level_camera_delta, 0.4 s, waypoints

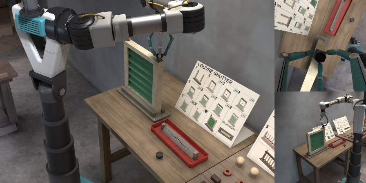R 117 824 1538, 0 100 0, -90 0 -44, 43, tips 0 -28 200, 24 14 199, -24 14 199. Base. Camera 1206, 0 56 83, 100 0 0

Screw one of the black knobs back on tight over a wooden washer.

R500500500500380500495t500504500i497499500m504499500 B500500500
